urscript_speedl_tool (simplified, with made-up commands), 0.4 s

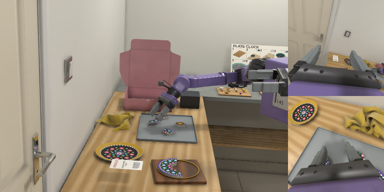R 84 666 1958, -60 72 -35, -50 0 87, 60. L 347 302 1249, -99 7 12, 11 -12 99, 94. Camera 742, 1 28 96, 100 -4 0

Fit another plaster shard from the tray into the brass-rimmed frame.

right: speedl(in_tool([-0.062, 0.116, -0.011, -0.02, 0.05, 0.03]), a=5)
right: rq_move(93)
left: speedl(in_tool([0.000, 0.000, 0.000, 0.00, 0.00, 0.00]), a=5)
left: rq_move(0)
